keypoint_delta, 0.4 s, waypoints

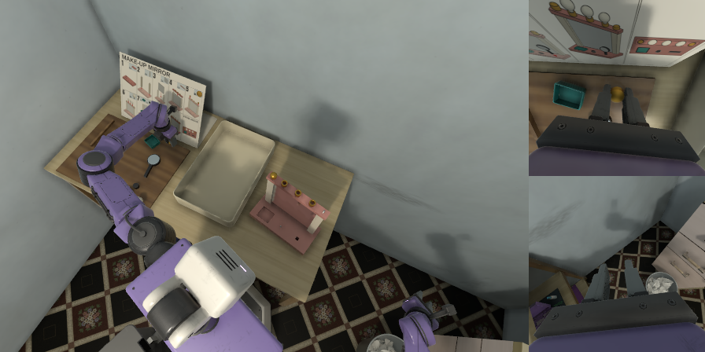R 566 1010 56, 57 71 41, 58 1 -81, 30. L -367 1102 711, 1 100 3, 84 1 -54, 24. Base. Camera 1935, 4 89 45, 100 -4 0

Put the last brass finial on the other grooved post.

R500500499 L551416452538482576539491548 B500500500
